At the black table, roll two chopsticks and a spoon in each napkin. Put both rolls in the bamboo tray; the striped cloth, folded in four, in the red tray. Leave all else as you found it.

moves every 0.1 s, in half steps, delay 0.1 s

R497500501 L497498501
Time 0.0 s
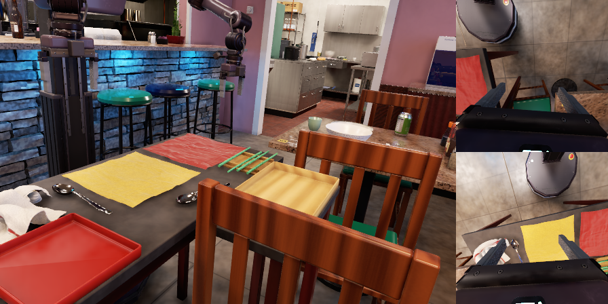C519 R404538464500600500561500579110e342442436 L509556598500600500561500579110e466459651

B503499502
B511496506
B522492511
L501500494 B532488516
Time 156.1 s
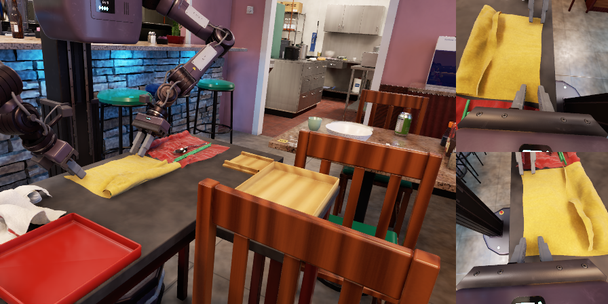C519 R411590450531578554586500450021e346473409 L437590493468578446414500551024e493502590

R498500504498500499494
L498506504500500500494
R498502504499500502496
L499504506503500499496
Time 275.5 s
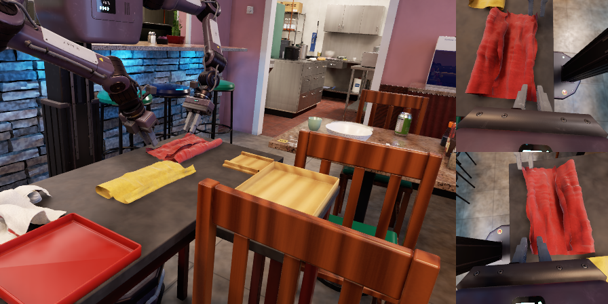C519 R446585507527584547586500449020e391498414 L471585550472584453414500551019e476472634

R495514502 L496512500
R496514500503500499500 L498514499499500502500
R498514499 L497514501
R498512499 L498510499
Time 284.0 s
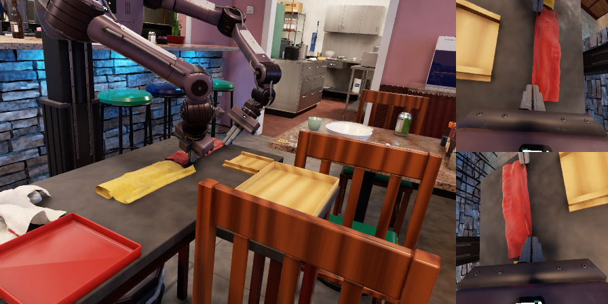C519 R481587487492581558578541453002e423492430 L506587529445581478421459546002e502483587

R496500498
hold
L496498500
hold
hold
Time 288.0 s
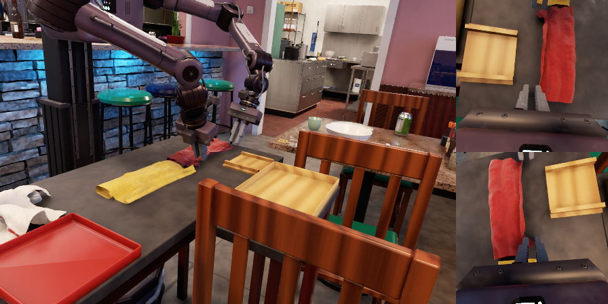C519 R488584483513591540586509450013e419487424 L514584524472591469414491551013e499479600

hold
hold
R496496500498498499540 L496496500501500498540
R495494502496498498540 L493494501501500498540
R491490505495500497540 L488490501502500496540
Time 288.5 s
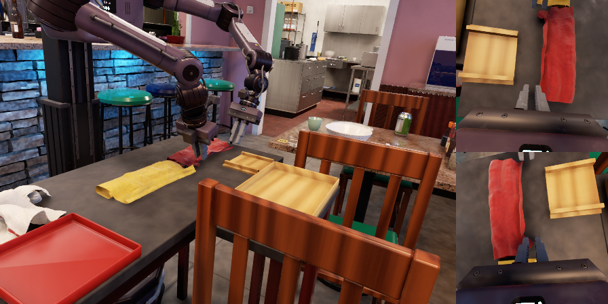C519 R488583483513591540586509450013e419487424 L513583524472591469414492551013e499479600

R486486506492502498540 L483484503502500492540
R483480507490500497540 L478480500503500490540
R482478509490500497500 L477478502503500490500
R481480511490500497500 L477480502504500491500
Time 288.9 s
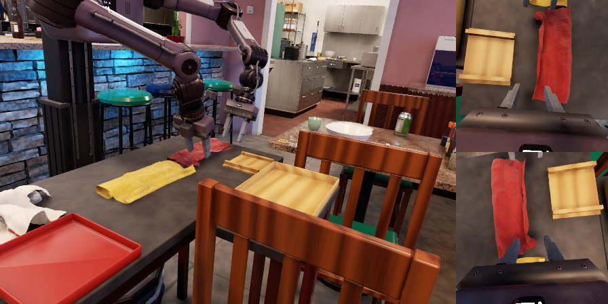C519 R486581484515593534586505450053e419485423 L510581524477593470414495551057e498477604

R480484513489500499500 L474482503504500491500
R479490512491500500500 L471490504504500491500
R475496514493500501500 L471498505
R472502515 L467502508504502497500
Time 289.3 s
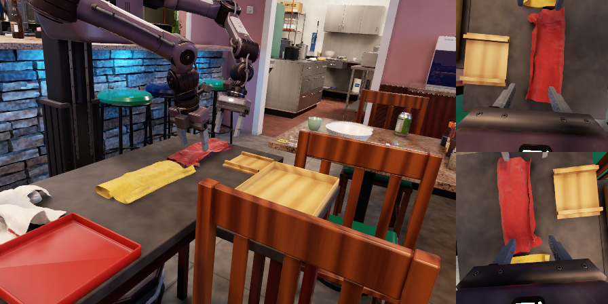C519 R483577487516595527586500450068e419483422 L505577525484595473414500550068e497476607

R472506515496500503500 L467504508504502497500
R471506514496500503500 L467506508505500498500
R471506514496500503500 L469506509505500498500
R473506514496500503500 L471504508504500497500
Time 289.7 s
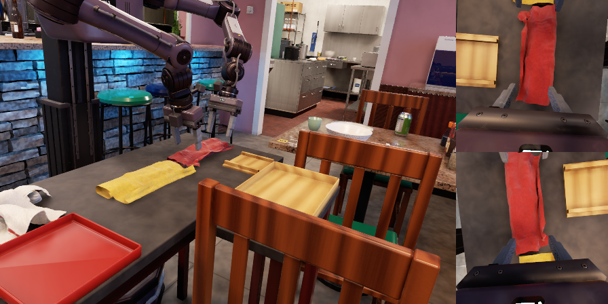C519 R477578490514596524586500450068e419484423 L499578527485596476414500551068e496476608

R479504512 L474502507504500497500
R485502508 L482502505
R492500503498500499500 L490502502
hold
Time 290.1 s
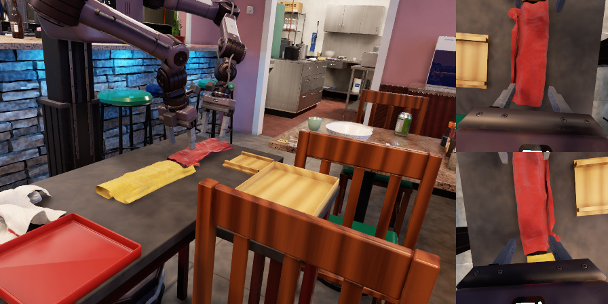C519 R473579493513597523586500450068e420485423 L494579529487597478414500551068e496476609

hold
hold
R497500501500500500506 L497498501500500500508
R496502500 L497500501
R496506498 L496506498
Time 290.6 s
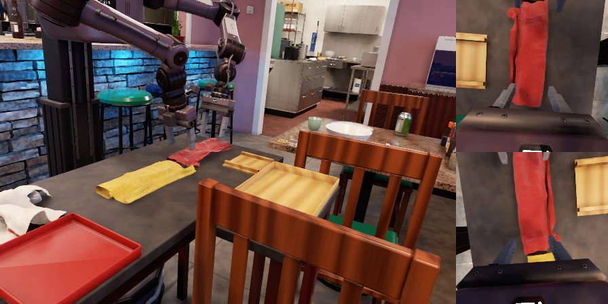C519 R472580493513597522586499450068e420485424 L493580529487597478414500551068e496477609

R498510499 L496510498
R498514499 L498512499
R499516497 L498514499
R499516497502500501500 L496516498
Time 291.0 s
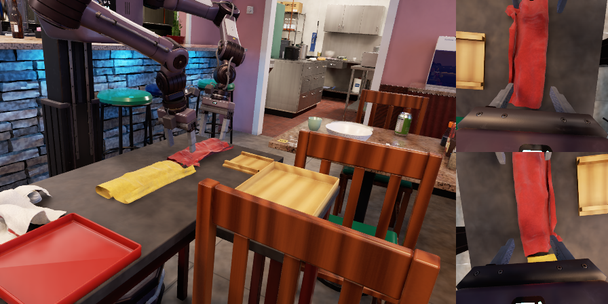C519 R472582493513597522586499450074e420486424 L493582529486597478414500551076e496478609

R496516498 L496516500
R496518498 L497516501501498498500
R498518499 L498516499
R498516499 L498516499
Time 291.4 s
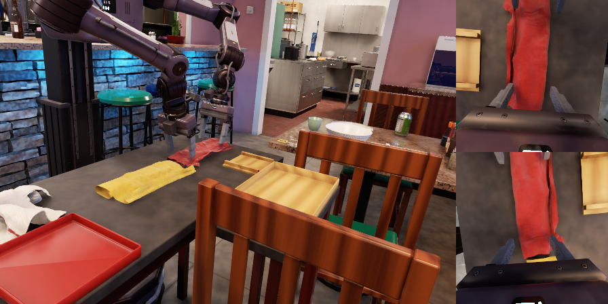C519 R472586493513597522586500450074e420488425 L493586529487597478414500551076e496479607

R498514499 L496516500
R498514499 L496514500498500499500
R498512499 L498512499
R496508500 L498506499500500500500
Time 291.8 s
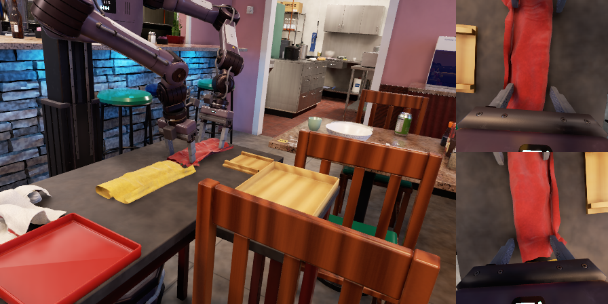C519 R473590492513597522586500450074e420490426 L493590529487597478414500550076e496481606

L496502498
hold
hold
hold
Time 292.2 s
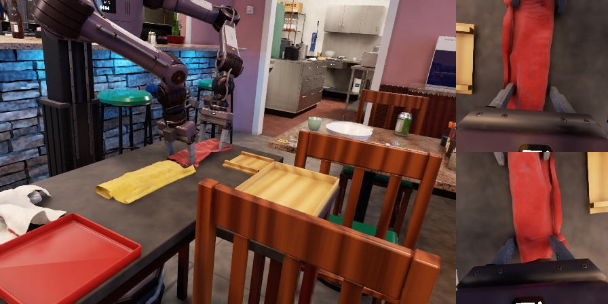C519 R473591493513597522586500450074e420491426 L493591529487597478414500550076e496482606

R498500499500500500497 L497498501500500500497
hold
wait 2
R498500499502500501497 L498500499500500500497
hold
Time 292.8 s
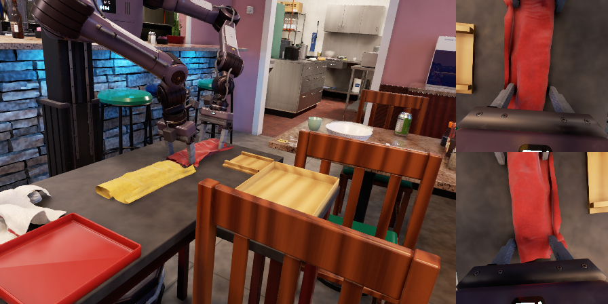C519 R473591492513597522586500450071e420491426 L493591529487597478414500550073e496482606

R496500500500500500497 L498498499500500500497
hold
R497500501500500500497 L498498499500500500497
R498500499
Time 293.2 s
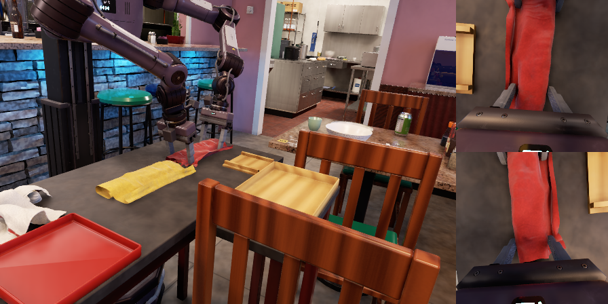C519 R473591493513597522586500450063e420491426 L493591529487597478414500550064e496482606

R498500499502500501497 L497500501500500500497
hold
R497500501500500500497 L497498501501500498497
hold
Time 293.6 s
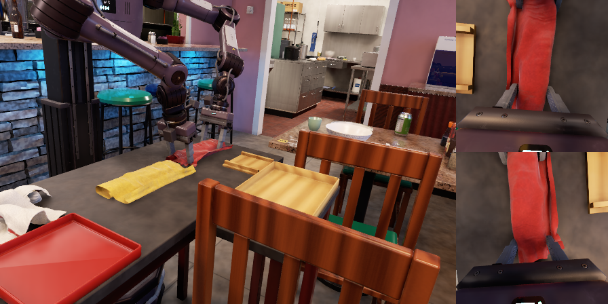C519 R473591492513596523586500450060e420491426 L493591529487597477414500550061e496482606

R496500500500500500497 L498498499500500500497
hold
R498500499500500500497 L496498498500500500497
hold
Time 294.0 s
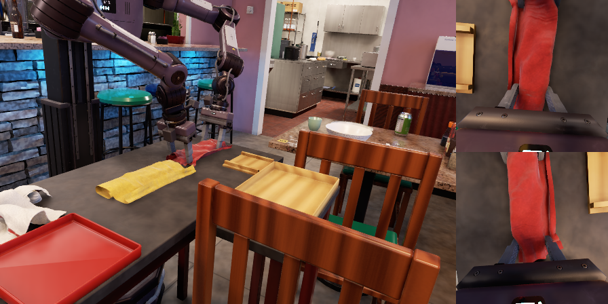C519 R473591493513597522586500450054e420491426 L493591529487597478414500550055e496482606

R498500499500500500497 L498500499500500500497
hold
R498500499502500501497 L498498499500500500497
hold
